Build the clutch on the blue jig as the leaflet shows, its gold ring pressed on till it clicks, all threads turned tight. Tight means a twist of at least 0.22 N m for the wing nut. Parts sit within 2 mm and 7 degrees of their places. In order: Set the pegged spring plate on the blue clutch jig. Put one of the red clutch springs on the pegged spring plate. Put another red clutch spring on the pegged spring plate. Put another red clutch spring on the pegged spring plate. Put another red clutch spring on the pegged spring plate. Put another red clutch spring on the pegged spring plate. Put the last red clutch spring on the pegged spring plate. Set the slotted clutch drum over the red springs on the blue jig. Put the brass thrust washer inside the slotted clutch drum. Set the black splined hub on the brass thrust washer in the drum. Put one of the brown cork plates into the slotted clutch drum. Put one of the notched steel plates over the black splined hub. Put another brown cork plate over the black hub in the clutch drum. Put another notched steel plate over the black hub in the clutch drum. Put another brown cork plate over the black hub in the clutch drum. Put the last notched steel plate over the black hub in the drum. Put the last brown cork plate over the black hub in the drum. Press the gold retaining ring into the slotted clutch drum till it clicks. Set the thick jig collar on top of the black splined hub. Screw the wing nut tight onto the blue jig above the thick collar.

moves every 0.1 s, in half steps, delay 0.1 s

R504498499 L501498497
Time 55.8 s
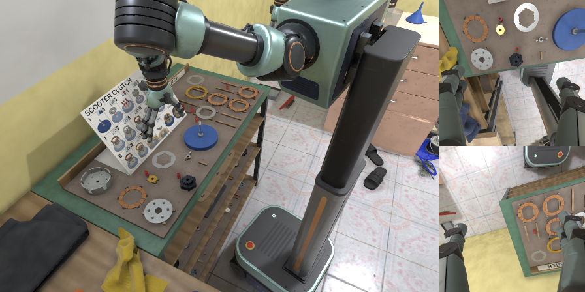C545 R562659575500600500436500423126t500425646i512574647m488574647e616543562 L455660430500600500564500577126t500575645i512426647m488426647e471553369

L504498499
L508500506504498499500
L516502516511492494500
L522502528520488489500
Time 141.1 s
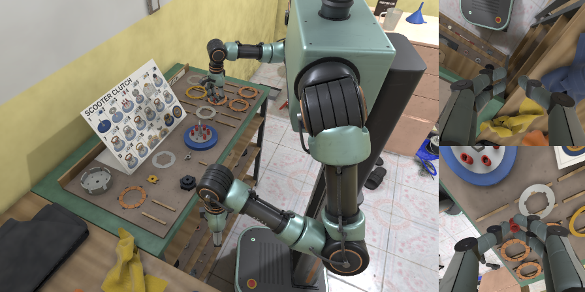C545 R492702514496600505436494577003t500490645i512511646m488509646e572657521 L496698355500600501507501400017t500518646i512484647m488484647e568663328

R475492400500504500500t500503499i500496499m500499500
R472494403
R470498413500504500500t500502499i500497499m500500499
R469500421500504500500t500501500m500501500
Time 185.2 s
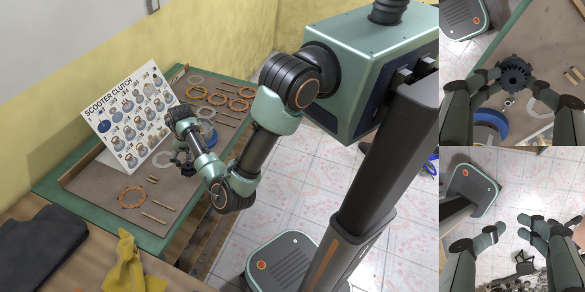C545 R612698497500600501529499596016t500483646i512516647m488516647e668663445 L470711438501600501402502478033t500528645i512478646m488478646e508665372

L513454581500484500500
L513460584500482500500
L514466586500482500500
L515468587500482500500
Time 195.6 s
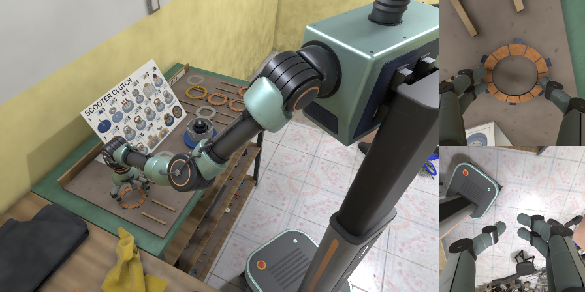C545 R612698497500600501529499596016t500483646i512516647m488516647e668663445 L418730413501600501419501442075t500549645i512457647m488457647e482649371

L502486499
L509464509
L517446517
L525440529
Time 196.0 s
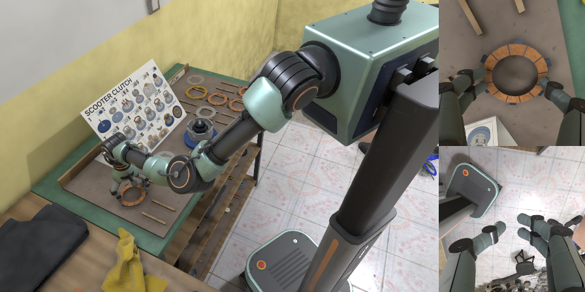C545 R612698497500600501529499596016t500483646i512516647m488516647e668663445 L419725414500600500419501442075t500549645i512457647m488457647e482648369

L532444536
L537448545500502500500
L540456550
L547460560
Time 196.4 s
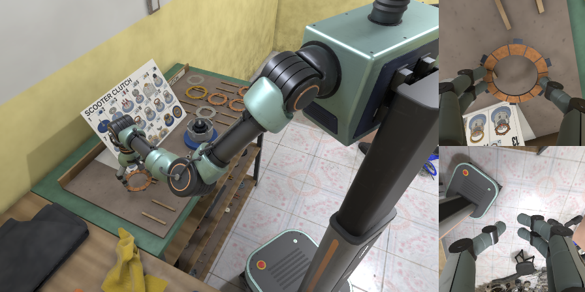C545 R612698497500600501529499596016t500483646i512516647m488516647e668663445 L426714423500600500418500442075t500549645i512457647m488457647e482648367

L550464565
L554466570
L558472572
L559476573
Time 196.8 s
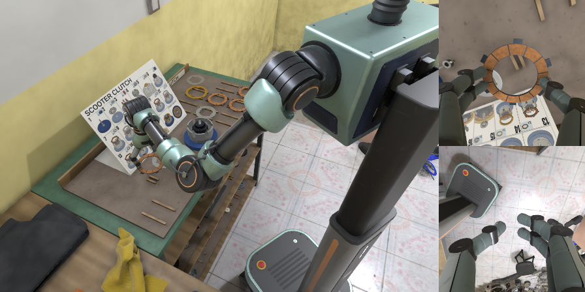C545 R612698497500600501529499596016t500483646i512516647m488516647e668663445 L438706439500600500418500442075t500549645i512457647m488457647e488655377

L561478577500502500500
L560482578
L561486580
L560488575
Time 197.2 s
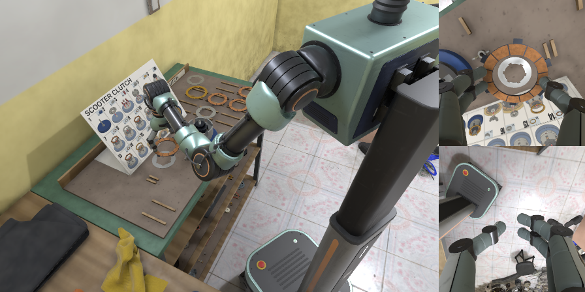C545 R612698498500600501529499596016t500483646i512516647m488516647e668663445 L451703456500600500418500443075t500549645i512457647m488457647e497660393

L559490573502502499500
L558492572
L555494569
L550494565
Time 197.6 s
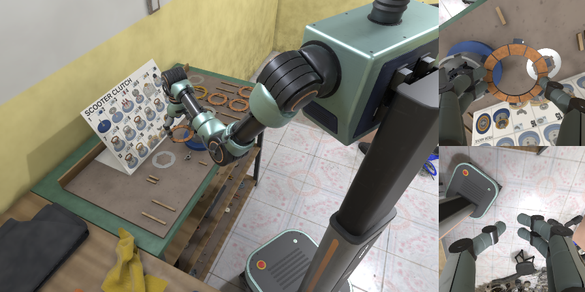C545 R612698498500600501529499596016t500483646i512516647m488516647e668663445 L464701472501600501417501444075t500549645i512457647m488457647e508660408

L547496560
L542498553500502500500
L538500547
L533502540
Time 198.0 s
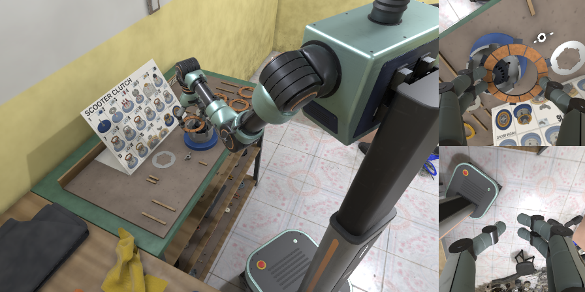C545 R612698498500600501529499596016t500483646i512516647m488516647e668663445 L473701485501600500417501444075t500549645i512457647m488457647e515658419

L527500532
L519500523
L511500512
L506500505
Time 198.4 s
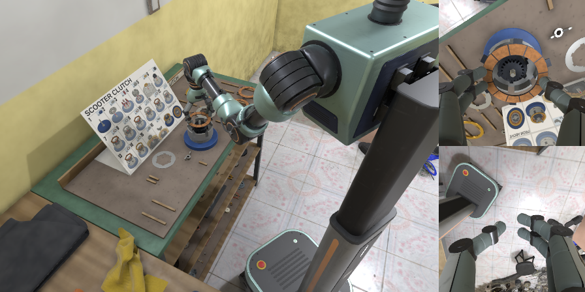C545 R613698498500600501529499596016t500483646i512516647m488516647e668663445 L478702491501600500417501444075t500549645i512457647m488457647e518656423

hold
hold
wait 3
L498498494
hold
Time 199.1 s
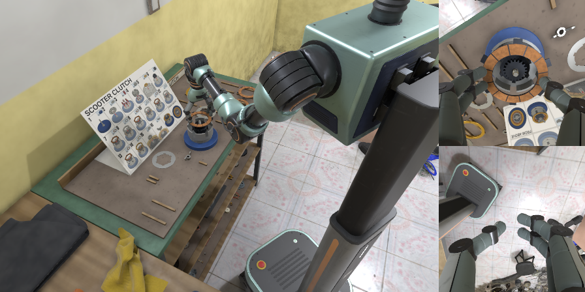C545 R612698498500600501529499596016t500483646i512516647m488516647e668663445 L478702491501600501417501444075t500549645i512457647m488457647e519656423

hold
hold
L500500500
L500506500
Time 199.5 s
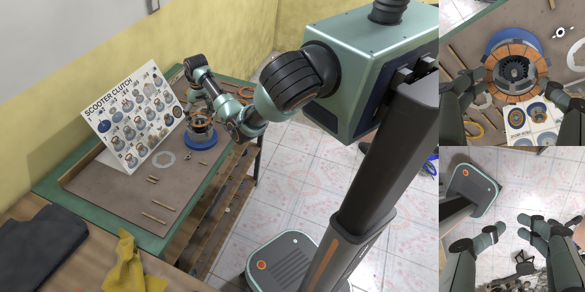C545 R612698498500600501529499596016t500483646i512516647m488516647e668663445 L478702491501600500417501444075t500549645i512457647m488457647e518656423

L502520499
L502532499
L500532497
L500524497
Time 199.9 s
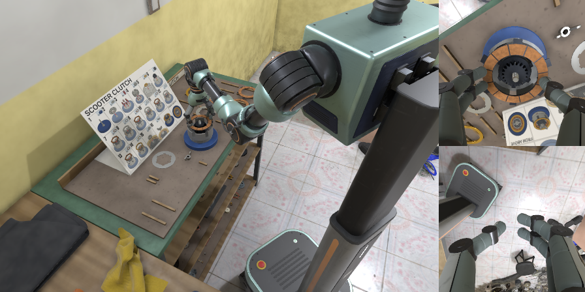C545 R612698498500600501529499596016t500483646i512516647m488516647e668663445 L478708491501600500417501444075t500549645i512457647m488457647e519657423

L500516497
L500508497i500510499m500510499
Lt500490500i500506500m500506500
L500498497t500496500i500499500m500499500
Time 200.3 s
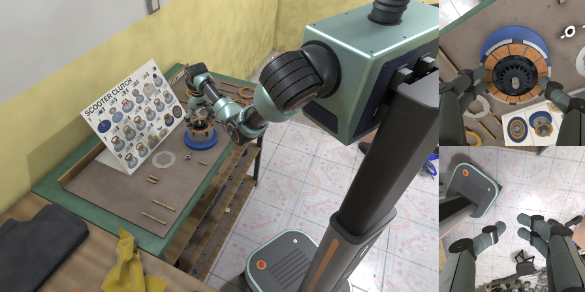C545 R612698498500600501529499596016t500483646i512516647m488516647e668663445 L478711491501600500417501444075t500549645i512457647m488457647e519657422

L500496497t500501500i500495500m500495500
Li500495500m500495500
hold
hold
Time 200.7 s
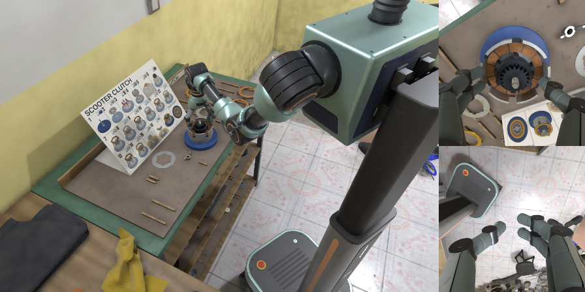C545 R612698498500600501529499596016t500483646i512516647m488516647e668663445 L478710491501600500417501444081t500549645i512452647m488452647e519657422

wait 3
L500492497
L498484497
L488476489
L471468479i500501500m500501500
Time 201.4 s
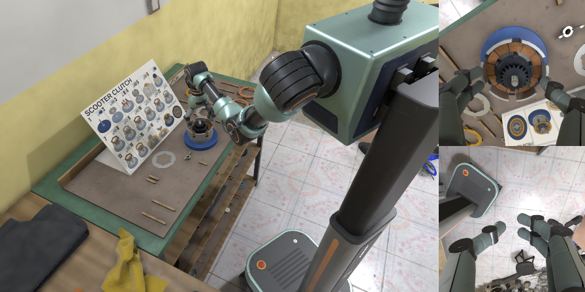C545 R612698498500600501529499596016t500483646i512516647m488516647e668663445 L478708490501600501417501444081t500549645i512452647m488452647e519657422

L455468468
L448474461
L439492452
L436512450
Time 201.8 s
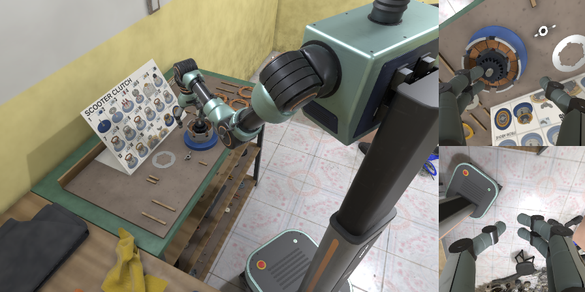C545 R612698498500600501529499596016t500483646i512516647m488516647e668663445 L466703482501600501417501444080t500549645i512452647m488452647e509657417

L435532446
L437544444
L441554444
L446558447
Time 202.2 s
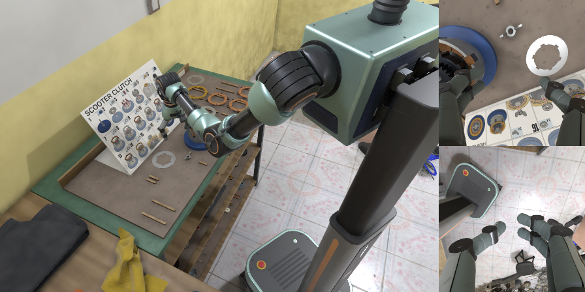C545 R612698498500600501529499596016t500483646i512516647m488516647e668663445 L452712471501600500417501444080t500549645i512452647m488452647e500657408

L450558450
L456554455
L468544464
L478530476
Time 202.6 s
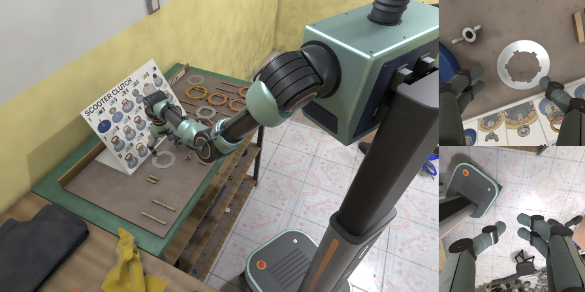C545 R612698497500600501529499596016t500483646i512516647m488516647e668663445 L442725461501600500417501444080t500549645i512452647m488452647e495656403

L491512487
L498502494
hold
hold
hold
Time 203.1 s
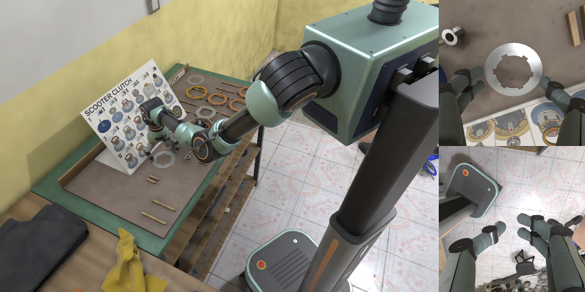C545 R612698497500600501529499596016t500483646i512516647m488516647e668663445 L440727460501600501417501444080t500549645i512452647m488452647e494655402

L503498500
hold
L503498500
hold
hold
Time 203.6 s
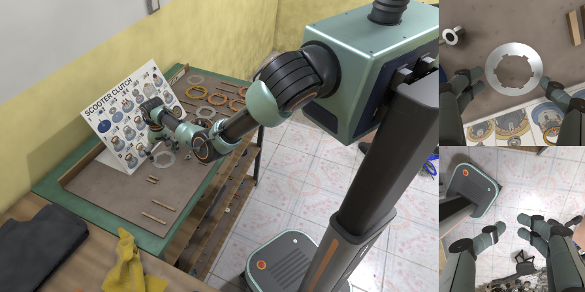C545 R612698498500600501529499596016t500483646i512516647m488516647e668663445 L440727460501600501417501444080t500549645i512452647m488452647e494655403

hold
L502502499
L503506498
L502508496
L502508496
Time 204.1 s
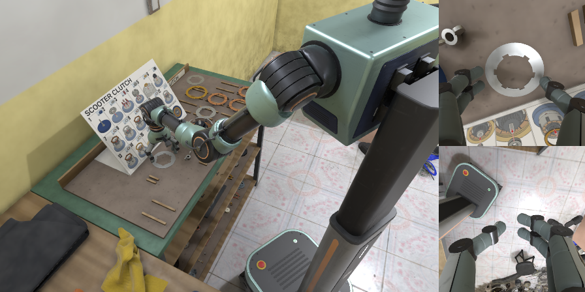C545 R612698497500600501529499596016t500483646i512516647m488516647e668663445 L441728460501600501417501444080t500549645i512452647m488452647e494655403

L502508499
L502508499
L502508499
L502504499
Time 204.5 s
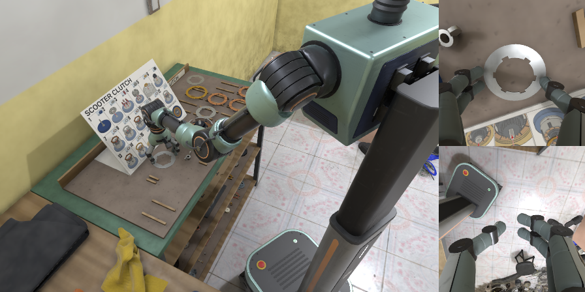C545 R612698497500600501529499596016t500483646i512516647m488516647e668663445 L441730460501600501417501444080t500549645i512452647m488452647e494655404

hold
L500500497t500496500i500504500m500504500
Lt500495500i500505500m500505500
Lm500505500
Lt500496500i500505500m500505500
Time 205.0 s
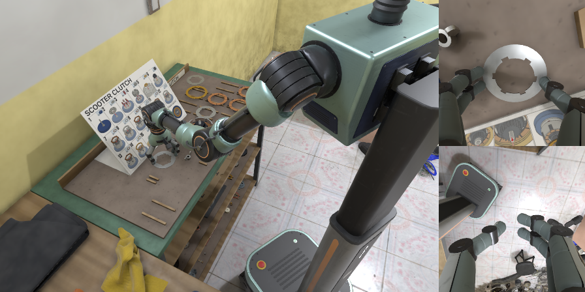C545 R612698497500600501529499596016t500483646i512516647m488516647e668663445 L441730460501600501417501444075t500547645i512455647m488455647e494655404

Lt500502500i500505500m500505500
Li500505500m500505500
Lt500499500i500501500m500501500
Lt500494500i500503500m500503500
Lt500489500i500506500m500506500
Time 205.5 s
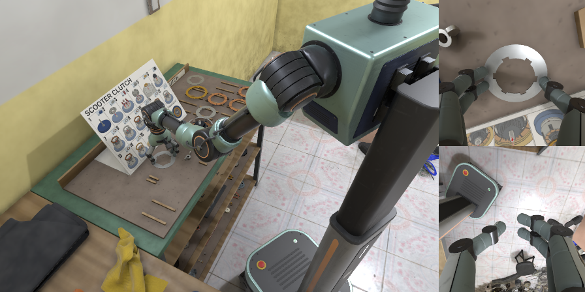C545 R612698497500600501529499596016t500483646i512516647m488516647e668663445 L441730460501600501417501444073t500547645i512457647m488458647e494655404

Lt500487499i500508499m500508499
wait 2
L503494498
L504486499
L509466506500496500500
L516446513500492500500
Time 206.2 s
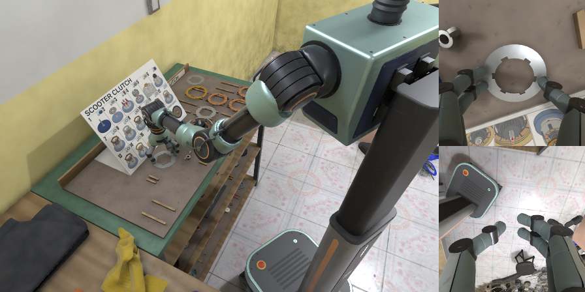C545 R612698498500600501529499596016t500483646i512516647m488516647e668663445 L441729460501600500417501444073t500547645i512457647m488458647e495656403

L525440519500488500500
L532442524500486500500
L539444531500484500500
L542448536500482500500
